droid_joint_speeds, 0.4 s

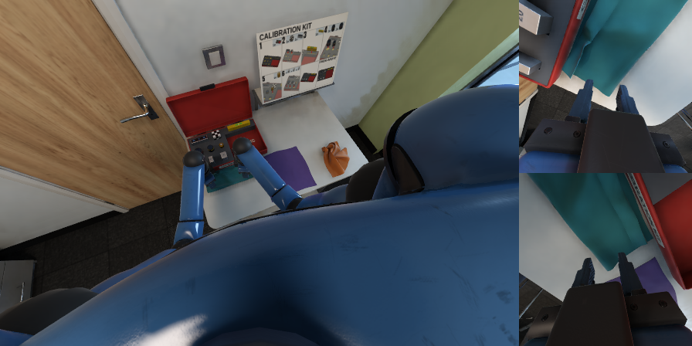R joints -18 5 94 0 -99 -48, 450 -99 60, 0 0 -100, 91 -42 0, 40. L joints -19 8 91 0 -99 -51, 461 84 59, 0 0 -100, -94 -34 0, 40. Torso joints 762. Base. Head -22 66. Camera 85 -22 864, 38 -15 -91, -37 -93 0

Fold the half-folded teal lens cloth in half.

[0.00, -0.06, 0.06, 0.00, 0.00, -0.57, 0.57, 0.00, -0.07, 0.08, 0.00, -0.01, -0.55, 0.58, 0.000, 0.000, 0.000, 0.000, 0.00, 0.00]
